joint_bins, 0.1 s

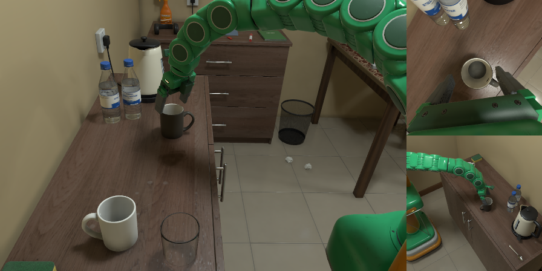R joints -86 13 26 14 135 -19 17, 529 610 122, 24 24 -94, 71 -71 0, 94. Camera -396 547 605, 84 -4 -55, -2 -100 4

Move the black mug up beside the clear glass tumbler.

128 129 129 128 129 129 126 255
